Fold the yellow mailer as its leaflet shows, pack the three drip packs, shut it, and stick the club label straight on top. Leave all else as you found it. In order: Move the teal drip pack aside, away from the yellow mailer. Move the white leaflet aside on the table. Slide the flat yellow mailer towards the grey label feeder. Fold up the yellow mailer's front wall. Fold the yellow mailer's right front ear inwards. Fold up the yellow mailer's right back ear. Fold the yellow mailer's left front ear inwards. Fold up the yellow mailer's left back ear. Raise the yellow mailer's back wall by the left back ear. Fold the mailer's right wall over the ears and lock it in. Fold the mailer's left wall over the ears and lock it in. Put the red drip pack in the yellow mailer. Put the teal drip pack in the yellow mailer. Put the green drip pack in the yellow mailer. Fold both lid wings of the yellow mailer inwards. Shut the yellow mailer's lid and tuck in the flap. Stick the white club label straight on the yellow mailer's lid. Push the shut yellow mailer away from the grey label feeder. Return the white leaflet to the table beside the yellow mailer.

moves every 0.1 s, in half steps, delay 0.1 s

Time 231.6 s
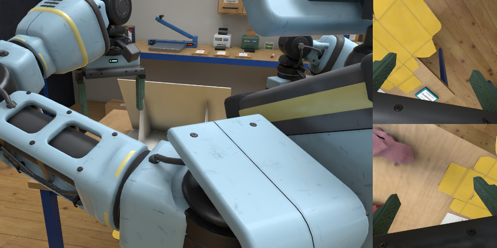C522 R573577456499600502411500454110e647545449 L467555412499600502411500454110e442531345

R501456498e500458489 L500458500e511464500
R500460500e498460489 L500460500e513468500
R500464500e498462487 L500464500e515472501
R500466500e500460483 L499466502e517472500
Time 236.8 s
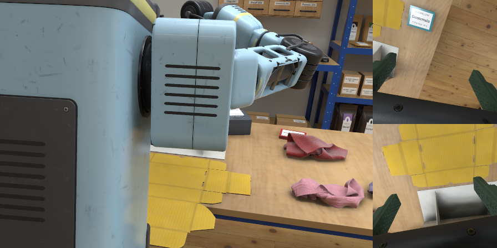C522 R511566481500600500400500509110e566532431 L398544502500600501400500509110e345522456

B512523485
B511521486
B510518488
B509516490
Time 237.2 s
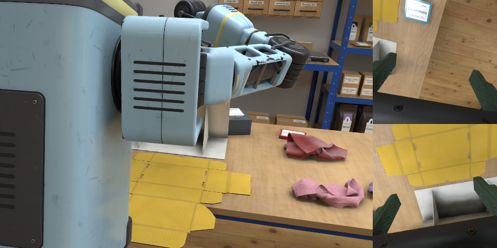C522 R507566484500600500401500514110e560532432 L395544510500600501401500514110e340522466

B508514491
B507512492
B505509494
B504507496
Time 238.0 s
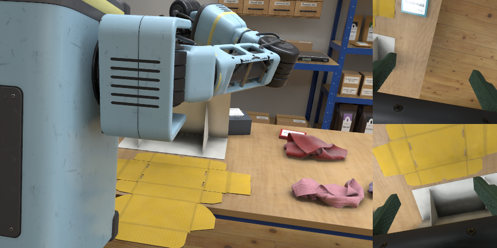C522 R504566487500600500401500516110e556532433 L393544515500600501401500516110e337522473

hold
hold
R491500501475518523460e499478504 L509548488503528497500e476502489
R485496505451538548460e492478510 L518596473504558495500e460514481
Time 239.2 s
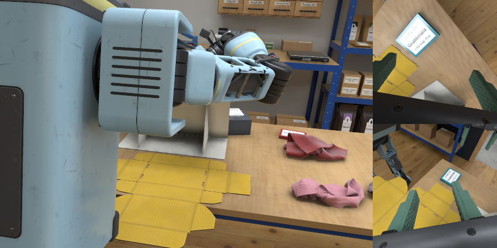C522 R497561494412540474461470587050e555545432 L404598500513599501472503596110e327544466

R493490530469554540500 L521612465505566493500
R497490533465558538500 L520606469505562493500
R498490533460560539500 L513566481504540495500
R500490534458562538500 L503522492
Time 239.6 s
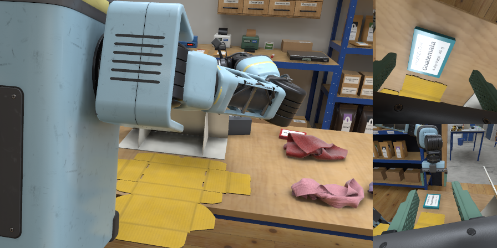C522 R496559500401513504502487599050e559552423 L407618494517599498512500599110e328552464

R502492535456562539500 L498500499500502500500
R504496536451562540500
R506500536449560541500
R507500534446560544500
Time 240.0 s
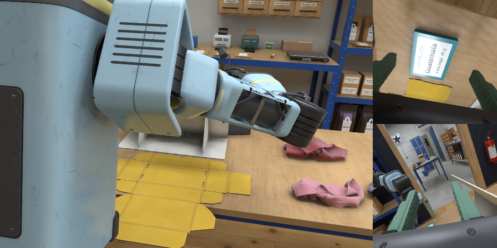C522 R496557508415493553548533581050e566558406 L407619494517598498515500599110e329554464

R507502532446558544500
R510504531446556544500
R511506529446552544500 L500500500
R511506528446550542500e496494518
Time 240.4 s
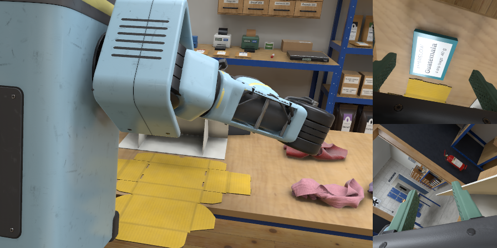C522 R498557515447499584554576535050e568558402 L407619494517598498514500599110e329554464

R509510527448546538500e491494531
R506514524446542536500e487490542
R505510521445536533500
R506510519446532531500
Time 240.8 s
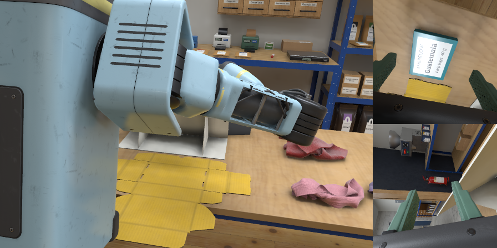C522 R500559520472524593534593486050e565555411 L408619494517599498514500599110e329554464

R505512517443530528500
R501514515441526527500
R498510512439522527500
R497510509438518529500
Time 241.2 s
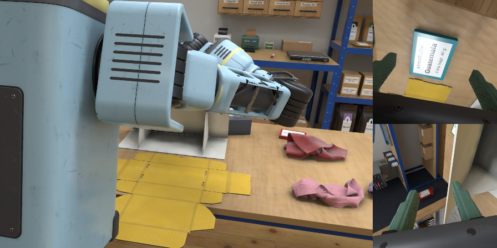C522 R500562523482558580508581443050e560549423 L407619494517599498514500599110e329554464

R495508509435516532500
R494508506436516534500
R495502502460510522500
R497500501486502508500
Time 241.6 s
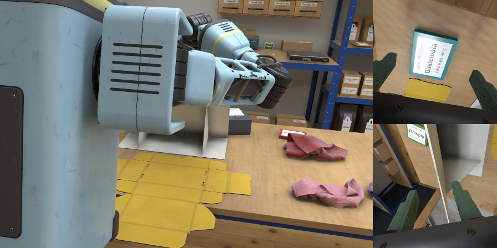C522 R499564525475581553486551415050e553544434 L407619494517599497514500599110e329554464

R501500498497500501500
hold
hold
R490532522 L519536494
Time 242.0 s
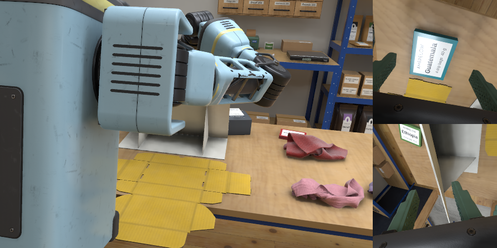C522 R499563524474582552485550414050e552544434 L408619494517598498514500599110e329554464

R480564542 L536570488500498500500
R478576547 L538580488
R482562544502500501480 L529564496
R483552534 L518550496
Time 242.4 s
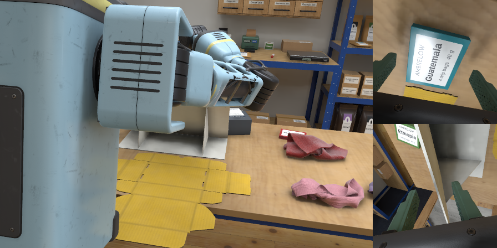C522 R495577534474582552485550414050e545549439 L415633493517599497513500599110e336562465

R487540525 L510536497
R493522512 L502518501
R499508504 L500506500
hold
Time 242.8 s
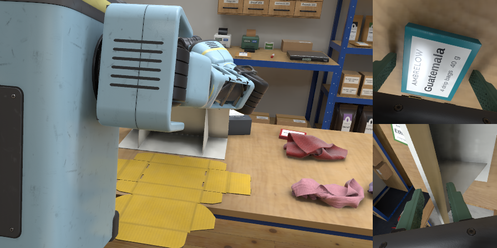C522 R493583537474581552486550415030e542552440 L416638492517599498514500599110e338564464

R500500500501500498482 L500500500500500500472
hold
R500498500
hold
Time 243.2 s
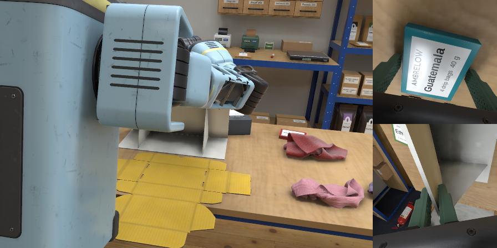C522 R493583537474581552486550415012e542551440 L416638492517599498514500599085e338564464

hold
hold
R500500500499500502488 L500500500500500500497
hold
hold
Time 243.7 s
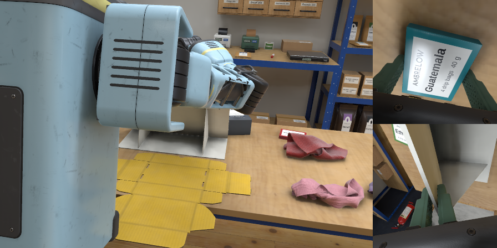C522 R493583537474581552486550414003e542552440 L416638492517599498514500599084e338564464

hold
R500496500 L500498500
R500486500 L500480500
R500470500 L501458503
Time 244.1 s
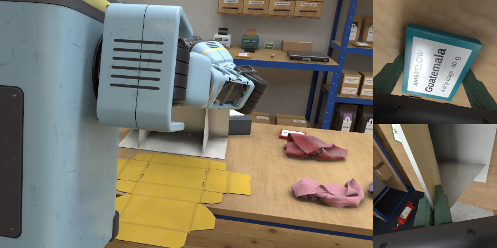C522 R493583537474582551485549414003e542551441 L416637492517599498514500599084e337564464

R500442500 L498448523e495468513
R498420499 L493448542
R498408499503500499500 L492448552
R498416499 L492452550
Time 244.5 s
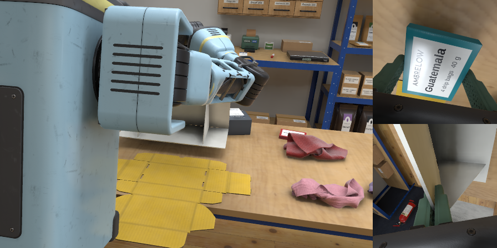C522 R493567537474582551486549414003e542544443 L415625500517599498514500599084e337557467

R500446500 L495470530
L498490510
R500500500
hold
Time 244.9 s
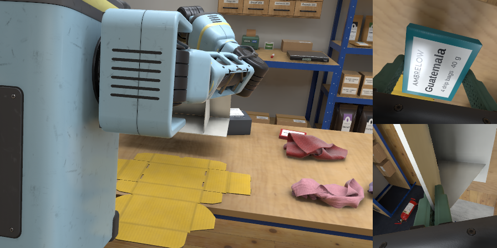C522 R493561537474582552486550414003e541541444 L414622504517599498514500599084e338555468

hold
hold
hold
B499502498
B498505495
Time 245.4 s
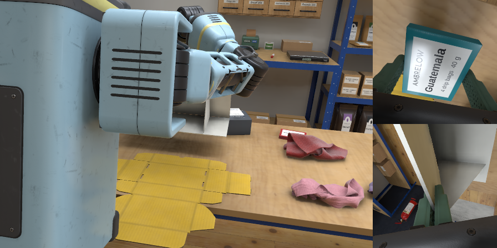C522 R493561537474582552485550415003e541541444 L414621504517599498514500599084e338555468

B498508492
B497510490
B497513488
B496515486
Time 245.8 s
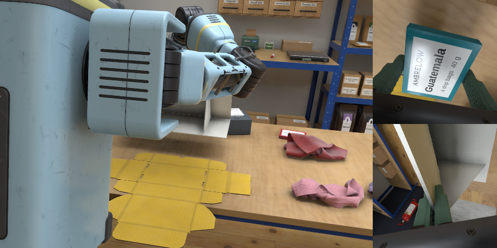C522 R493561534476582553483550415003e539541440 L413622504517599497517500599084e336555471

B495517483
B495519481
B494522478
B493524477
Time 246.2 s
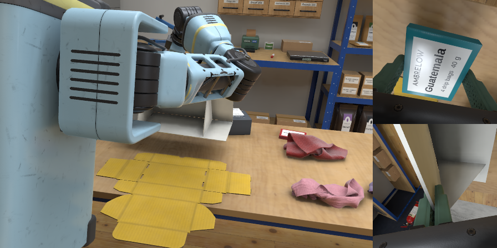C522 R494560530479581554478550416003e533541433 L412621504517599496522500598084e333555475

B493526475
B493528473
B492530471
B492532469
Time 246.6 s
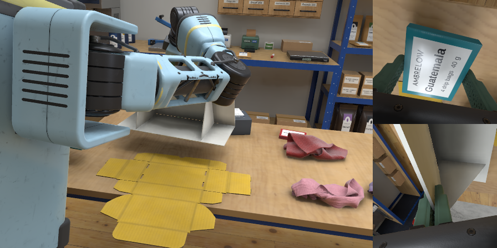C522 R493560524483581555472550418003e527541426 L410621504516599495529500596084e330555480

B492533468
B491535466
B491536465
B491537464
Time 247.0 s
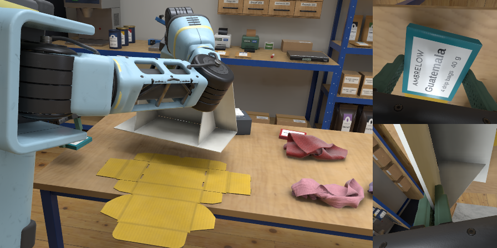C522 R492561515489582557463550422003e514541413 L407622505516599493540500592084e324555491

B490538463
B490539462
B490540461
B490540461
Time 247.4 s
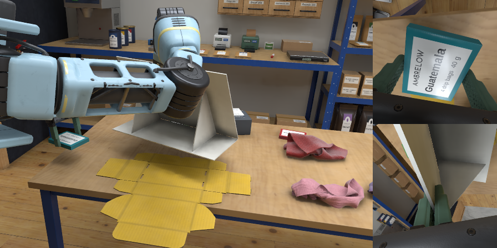C522 R490560506496581558454550426003e499541402 L404621506515599492550500587084e320555502

B490540462
B490540462
B490541460
B490540460
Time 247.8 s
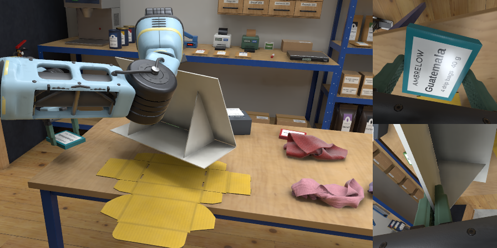C522 R487561498503581558446550432003e484541393 L402622507514599490560500580084e318555513

B490540461
B490540462
B490538463
B490538463
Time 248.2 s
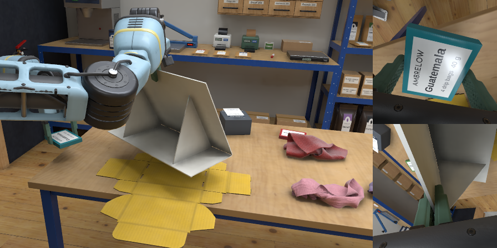C522 R483560490509582557439550438003e471541387 L399622508513599488568500574084e317555521

B490537464
B491536465
B491535466
B492533468
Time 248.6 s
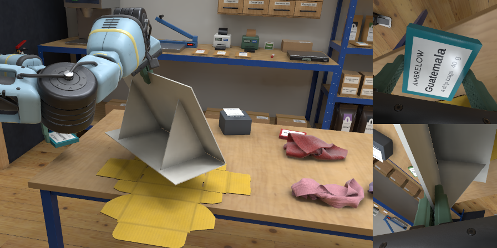C522 R477560482515582556432550446003e451541381 L397621510511599487576500565084e316555534

B492531469
B492530471
B492528473
B493526475
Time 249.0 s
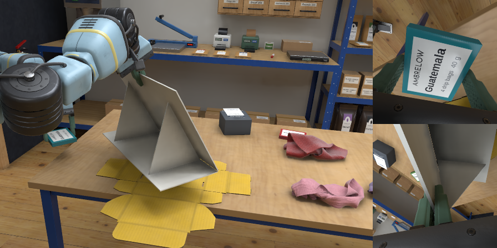C522 R473561477520582554428550452003e438541378 L395622512510599486582500558084e317555543

B494524476
B494522478
B495520481
B495518483
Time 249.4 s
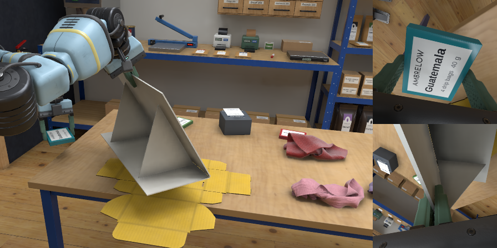C522 R470561473524582553425550457003e430541377 L394622513509599485585500553084e318555548

B496515485
B497512488
B497510491
B498507493
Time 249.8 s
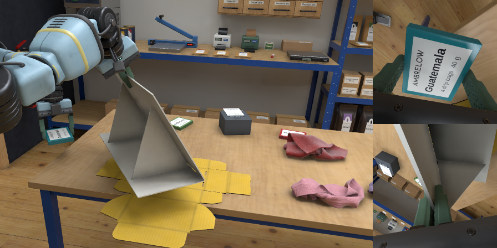C522 R467561471526582552423550460003e422541376 L393622514508599485587500549084e319555553

B499505495
hold
hold
B500502499
